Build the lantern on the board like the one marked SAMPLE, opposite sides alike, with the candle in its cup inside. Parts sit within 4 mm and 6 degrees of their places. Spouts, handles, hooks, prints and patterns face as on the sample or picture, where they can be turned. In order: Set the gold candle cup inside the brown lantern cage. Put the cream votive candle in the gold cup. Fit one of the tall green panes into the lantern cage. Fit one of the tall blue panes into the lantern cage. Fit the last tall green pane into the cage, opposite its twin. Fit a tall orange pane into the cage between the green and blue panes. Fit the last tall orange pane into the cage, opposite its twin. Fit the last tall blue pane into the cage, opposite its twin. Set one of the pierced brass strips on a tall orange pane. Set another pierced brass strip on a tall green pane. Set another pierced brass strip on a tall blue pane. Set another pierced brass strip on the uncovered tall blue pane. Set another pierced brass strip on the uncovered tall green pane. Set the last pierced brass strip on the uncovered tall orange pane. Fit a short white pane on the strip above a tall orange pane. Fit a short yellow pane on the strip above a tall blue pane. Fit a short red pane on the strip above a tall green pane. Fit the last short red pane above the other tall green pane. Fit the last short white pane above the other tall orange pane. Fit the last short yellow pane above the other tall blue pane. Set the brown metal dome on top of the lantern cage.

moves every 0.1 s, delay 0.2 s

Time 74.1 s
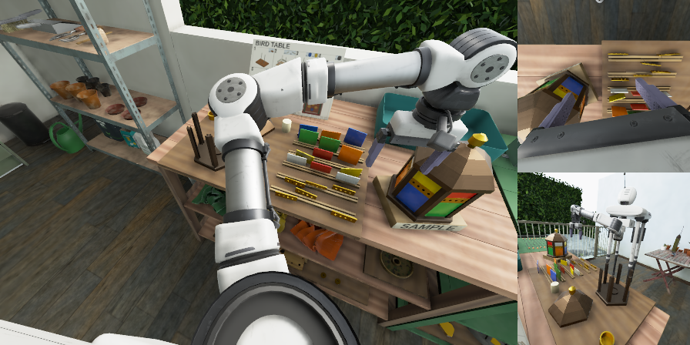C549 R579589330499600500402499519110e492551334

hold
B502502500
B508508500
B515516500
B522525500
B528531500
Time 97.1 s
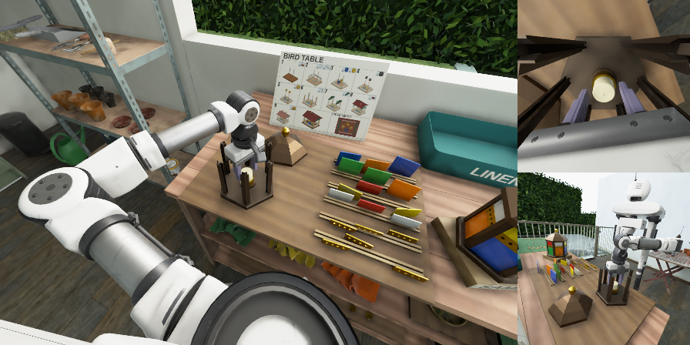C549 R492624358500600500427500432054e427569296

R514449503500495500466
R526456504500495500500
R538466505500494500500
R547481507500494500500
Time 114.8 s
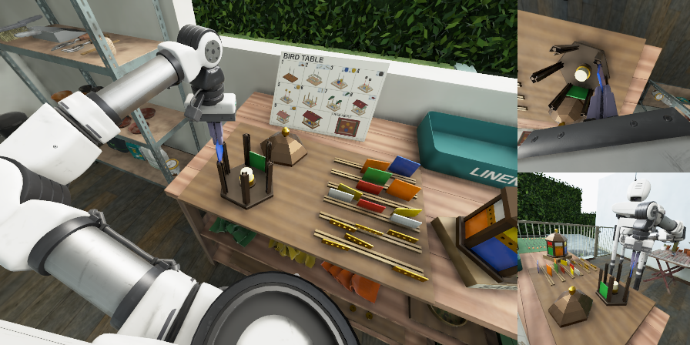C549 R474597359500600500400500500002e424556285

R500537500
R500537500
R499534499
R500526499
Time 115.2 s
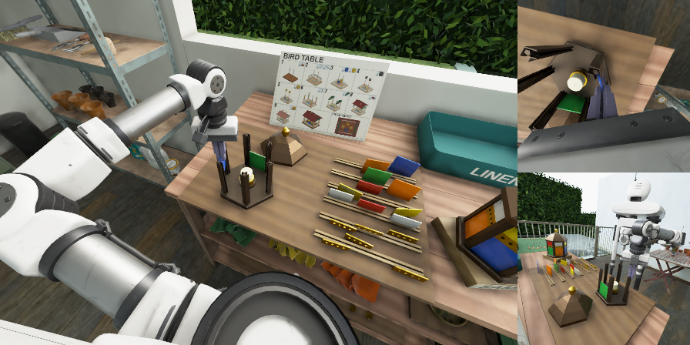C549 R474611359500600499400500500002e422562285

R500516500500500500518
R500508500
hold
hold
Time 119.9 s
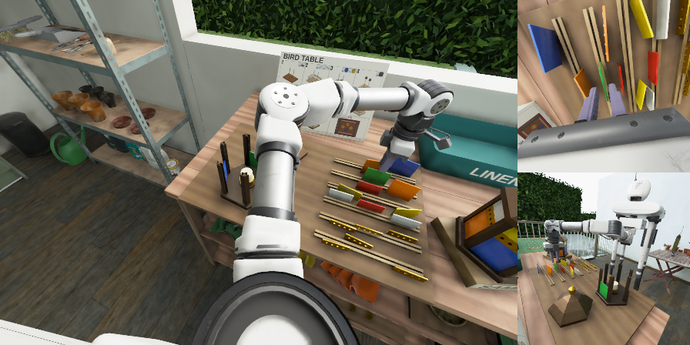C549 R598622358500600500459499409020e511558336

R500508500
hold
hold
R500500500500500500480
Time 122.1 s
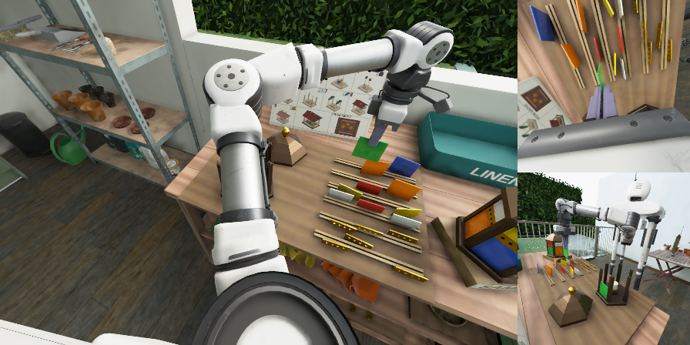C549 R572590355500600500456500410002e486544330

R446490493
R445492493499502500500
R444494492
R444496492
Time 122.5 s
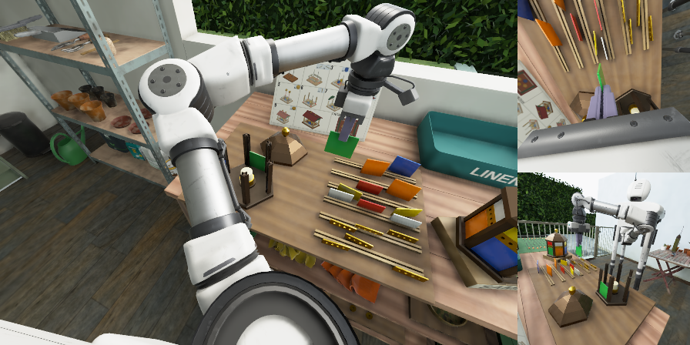C549 R549585352500600500455500411002e465543322

R444498492500501501500
R444499492e459501466
R444499493499501500500e461503464
R445499493499502500500
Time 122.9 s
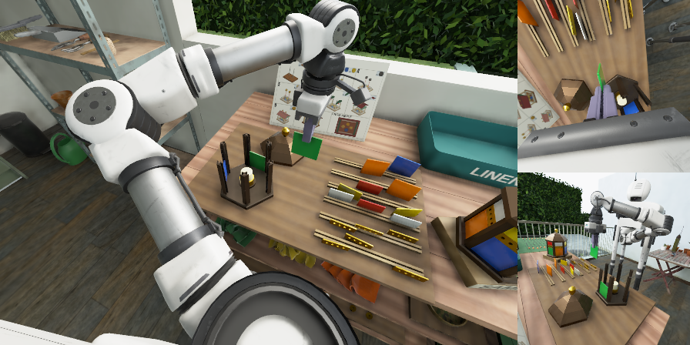C549 R525583348500600500453500412002e446545309

R445501492
R444501492500501501500e469510462
R444501492500501501500e473506460
R448502493e478499458
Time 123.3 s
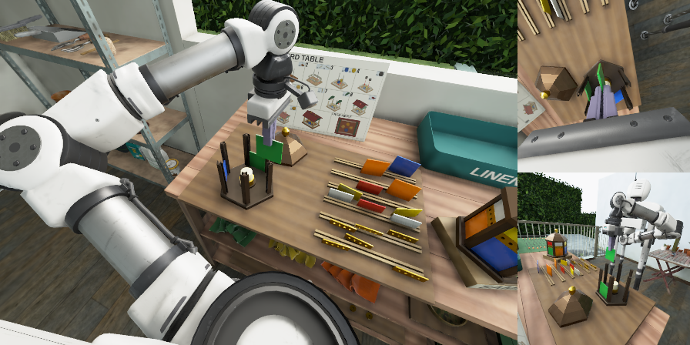C549 R501584345500600500451500413002e431549294

R462505495500501500500e486493465
R476507497e492496478
R488506498e496501490
Re499501497
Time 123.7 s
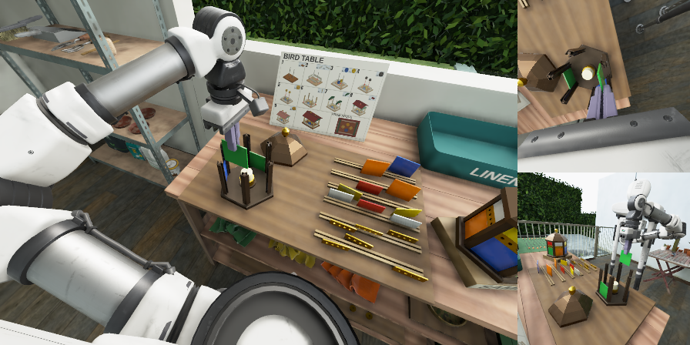C549 R485585343500600500450500413002e425549281

R499501500
hold
hold
hold
hold
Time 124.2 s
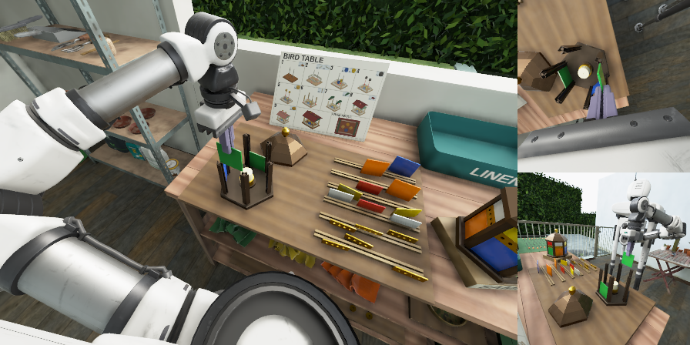C549 R483586343500600499450499413002e423549278

R499504500
R499508500
R499510500500500501500
R500511500
R500517500
R500525500
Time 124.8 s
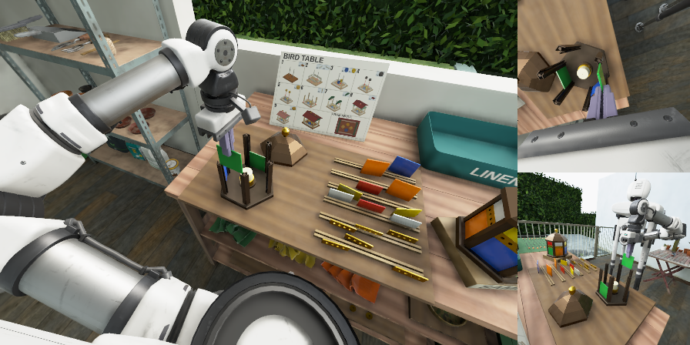C549 R482589343499600500450499413002e423550278

R500531500
R500535500
R499537500
R499537500
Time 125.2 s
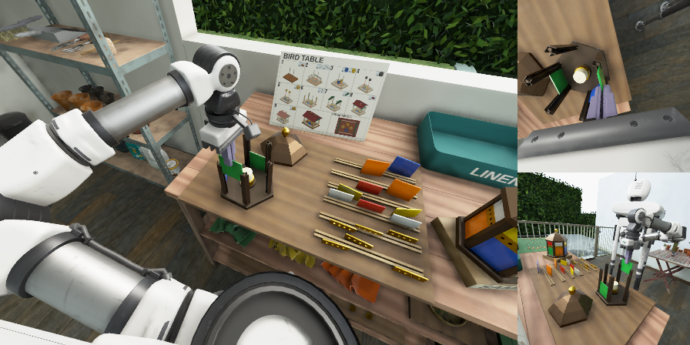C549 R483599343499600499450499413002e421555279

R500536500
R500535500
R500527500
R500516500500500500518
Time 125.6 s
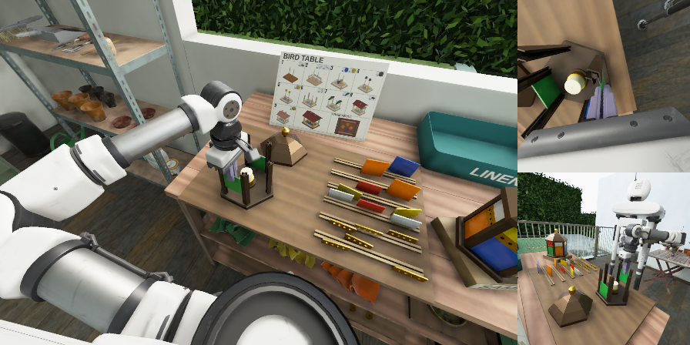C549 R482617343499600499450499413002e419564279

R500507499
hold
R500501500
hold
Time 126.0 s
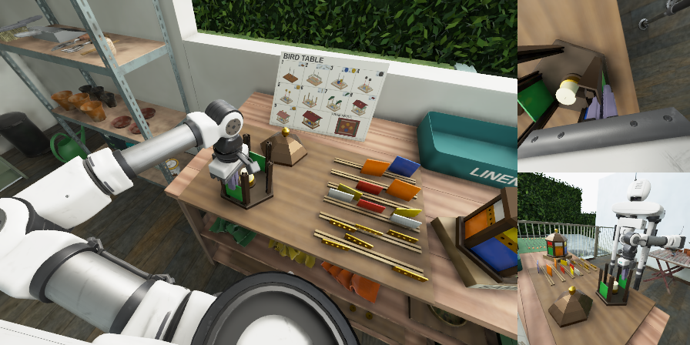C549 R482623343499600499450499413012e419566279

hold
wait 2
R500492500
R500482500
R500469500
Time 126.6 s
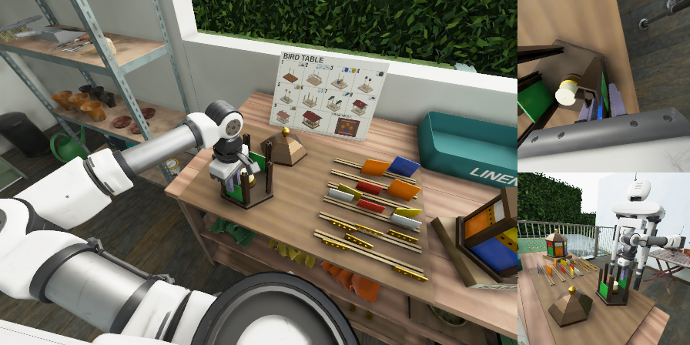C549 R482623343499600499450499413020e419566279

R501459500
R505453501500499500500
R512453503500498500500
R527465507500498500500
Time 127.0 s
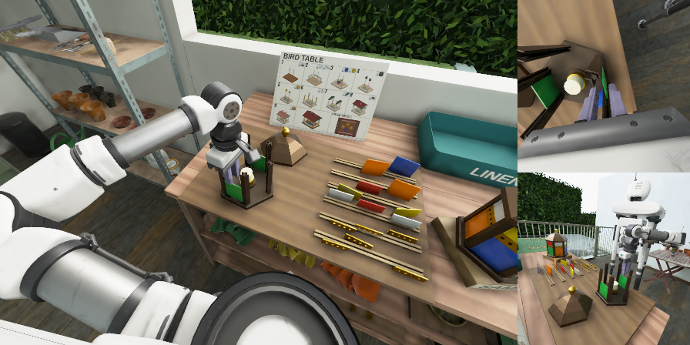C549 R483608343499600500450499413020e421558279

R542480510500498500500
R550492512500497500500
R552498512500497500500
R552500512500497499500
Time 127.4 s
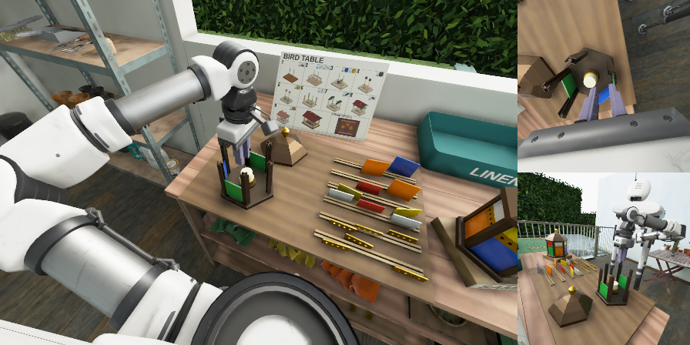C549 R493596345499600500453499412020e426551287

R552500512500497499500
R552500512
R552500512500498500500
R552501512500497500500e539500534
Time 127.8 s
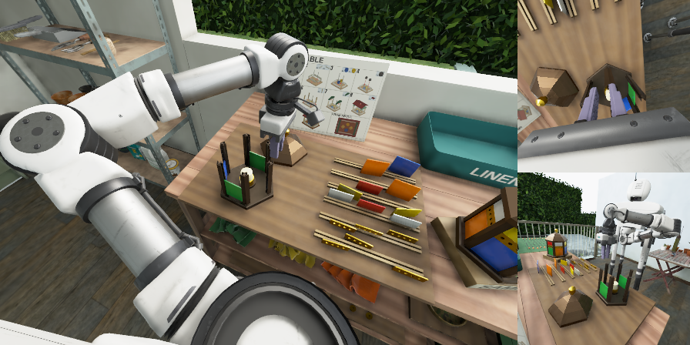C549 R518595351499600499457499410020e443545308

R552501512501497500500e540507534
R552502512501497499500e542507531
R552503512500497499500
R551504512
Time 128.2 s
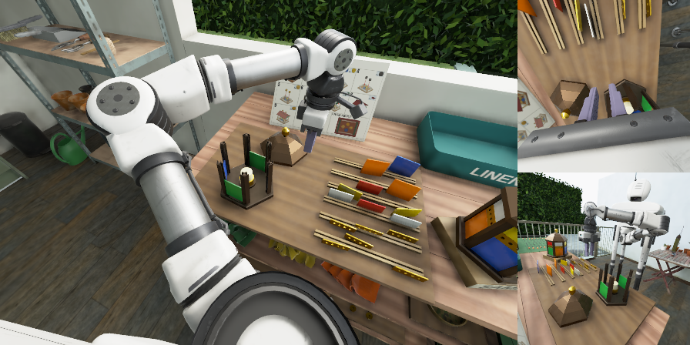C549 R538595355499600499460499408020e457546319

R551504512501498500500
R551505512501497500500
R551507511500497499500
R551510512500497499500
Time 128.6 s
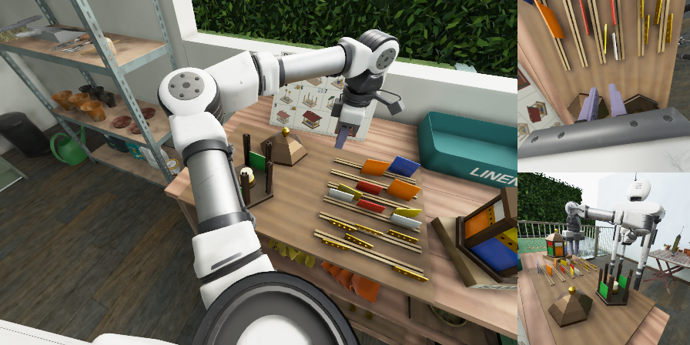C549 R560597360499600499464499407020e476547329

R550513512501498500500
R548517511501498500500
R546522511501497500500
R539530510501497499500
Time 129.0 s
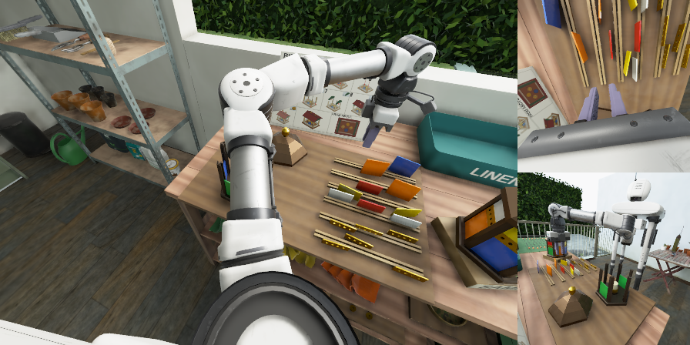C549 R585602365499600499468499405020e503551335

R531535508501498499500
R517532505
R506524502500499500500
R500513501
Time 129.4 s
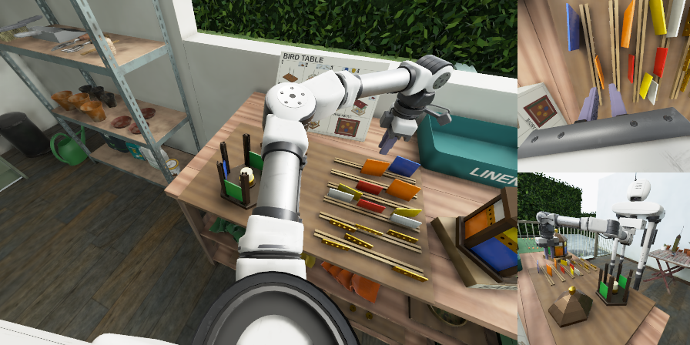C549 R599613369499600499471499404020e516557336

R499506501
hold
R500500500
hold
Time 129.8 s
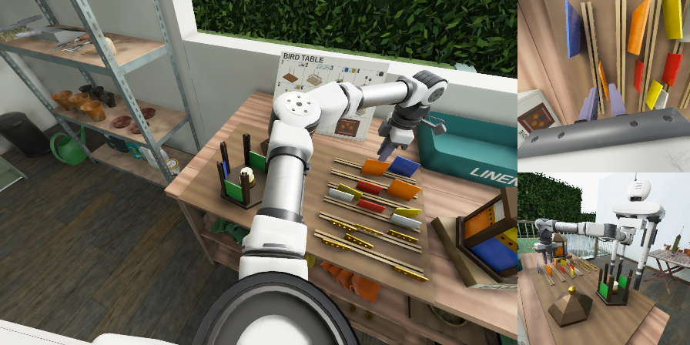C549 R601620369499600499472499404020e517561336

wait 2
R500508500
R500515499
R500518499
R500514500
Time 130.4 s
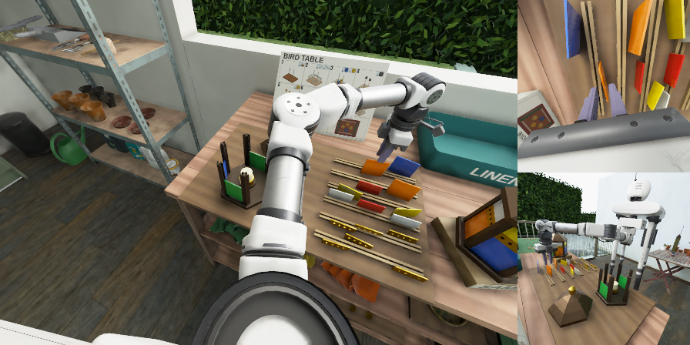C549 R601623369499600499472499404020e517562336

R501508500
hold
R500500500
R499500500500500500480
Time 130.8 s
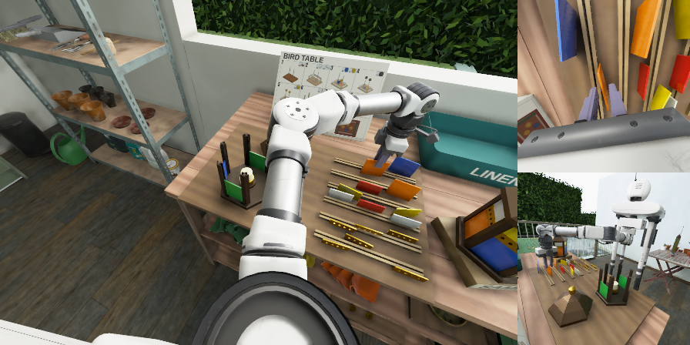C549 R601627369499600499472499404020e517564337

hold
hold
hold
hold
hold
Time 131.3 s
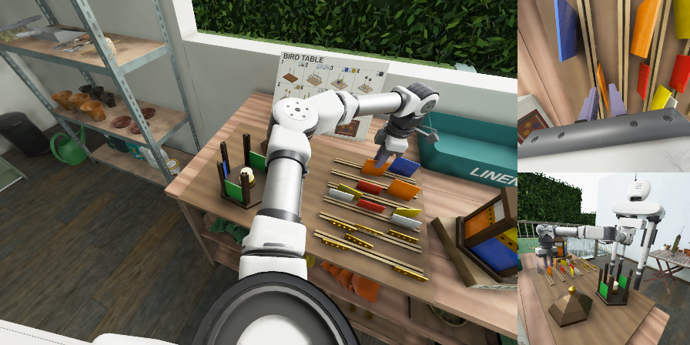C549 R601627369499600499472499404020e517564337

R500498500
R500492500
R500483500
R498471500500497500500
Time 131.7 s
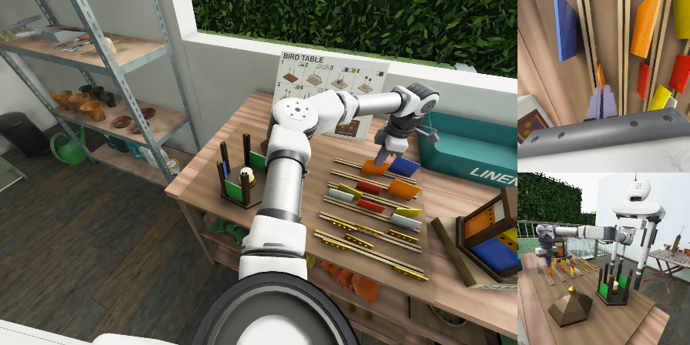C549 R601626369499600499472499404002e517563337

R494460500500494500500
R486454501500492500500
R478454501500491500500
R470459501500491500500
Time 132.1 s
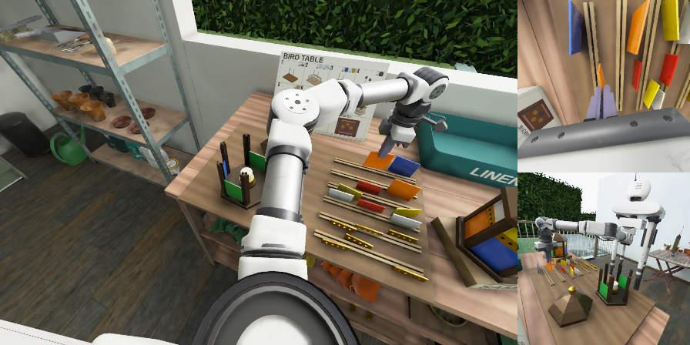C549 R599612369499600499478499402002e515555335

R464464501500491500500
R457470501499491500500
R454475501499491500500
R451480502500491500500
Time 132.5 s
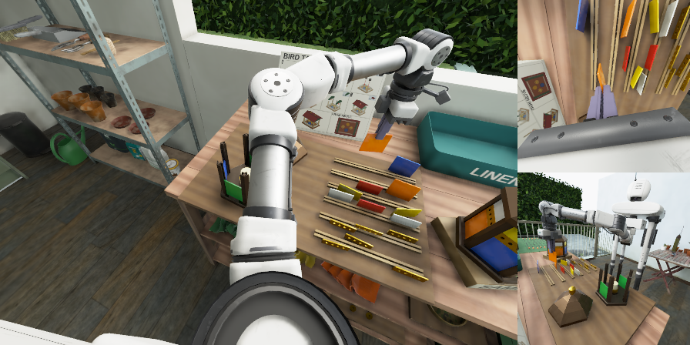C549 R586595370500600500491500400002e501546333

R450483502500491501500
R449487502499491501500
R449490502499492500500
R448493502500492500500
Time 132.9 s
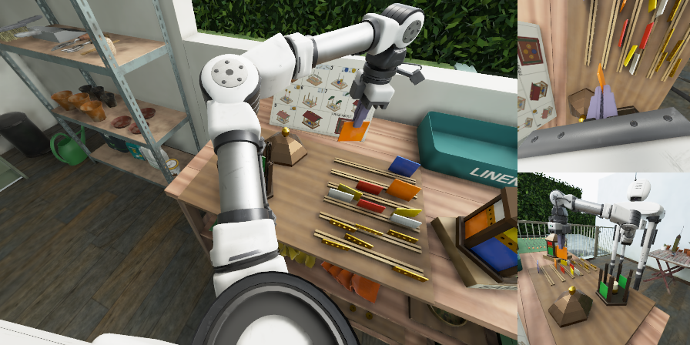C549 R565587371499600500505500400002e483541329

R447494502500491500500
R447496501500491500500
R447497501500491501500
R447499502499491501500
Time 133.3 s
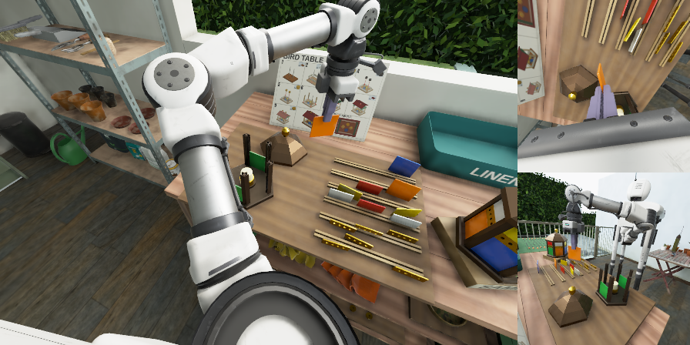C549 R542584372500600500518500402002e465540321

R447500502499491500500
R447500502500492500500
R447499502500492500500
R447500502500491500500
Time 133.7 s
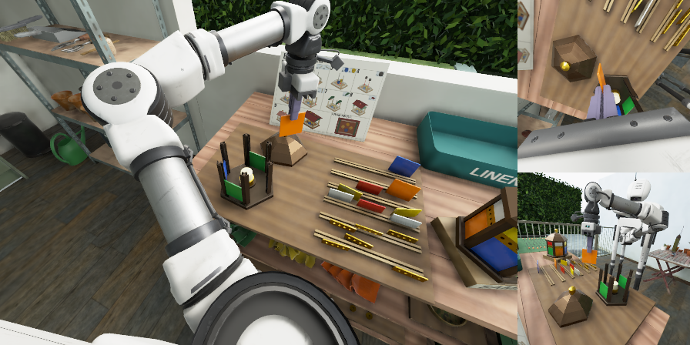C549 R519583372500600499531499405002e451540312

R447501502500491501500
R448501502500491501500
R451502501500492501500
R463505501500494500500
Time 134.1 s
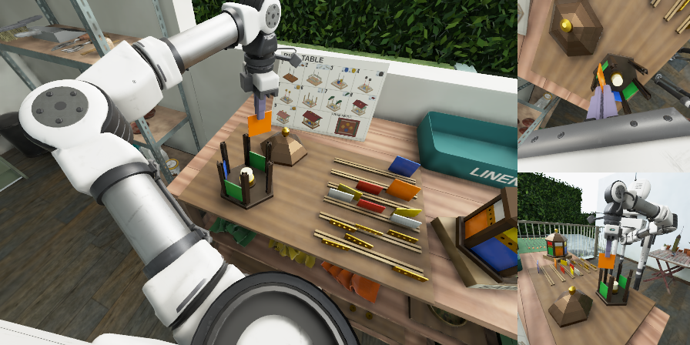C549 R499583373500600499541500409002e443541305

R478508501500496500500
R490506501
R497503500
hold
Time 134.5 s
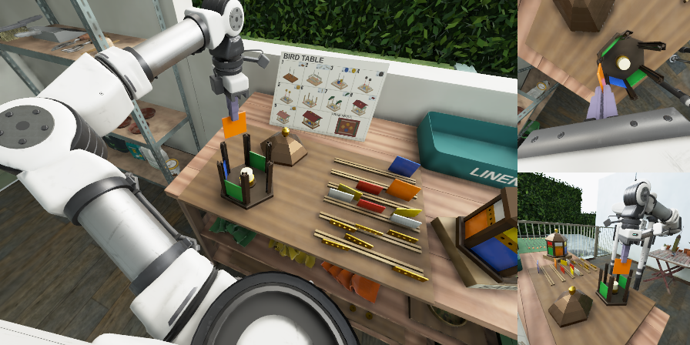C549 R483586374500600499550500413002e437544298

R500500500
hold
R500500500
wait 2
R500504500
R501508499
R501510499
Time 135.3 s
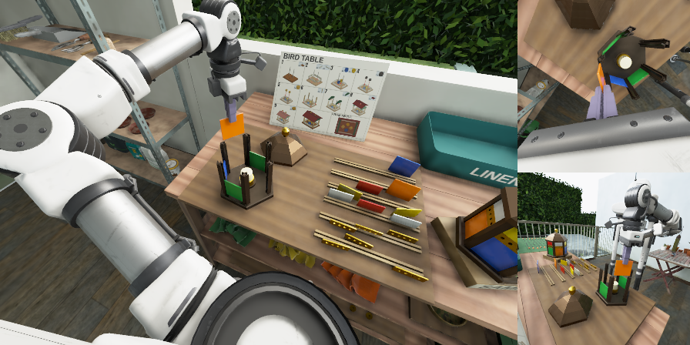C549 R483586374500600499550500413002e436544298

R500511500
R500518500
R500525500
R500532500
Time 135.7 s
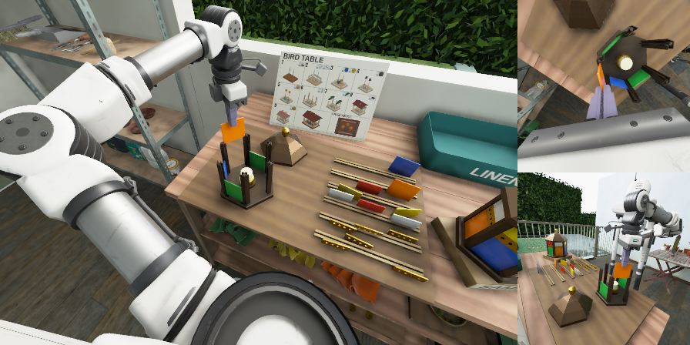C549 R483591374500600500550500413002e435546298

R500535500
R500537500
R500536500
R500536500
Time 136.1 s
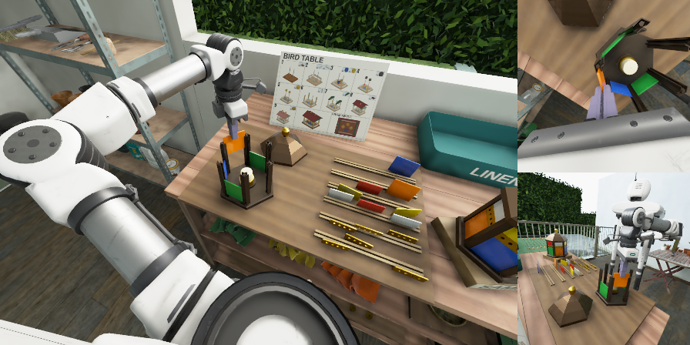C549 R483603374500600499550500413002e433551299

R500534500
R500526500499500500500
R500516500499500501518
R500507500
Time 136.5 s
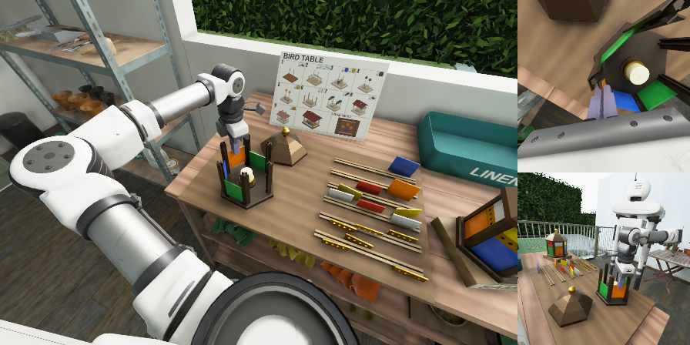C549 R483620374500600499550499413002e432560300

hold
hold
R500500500
R500500500
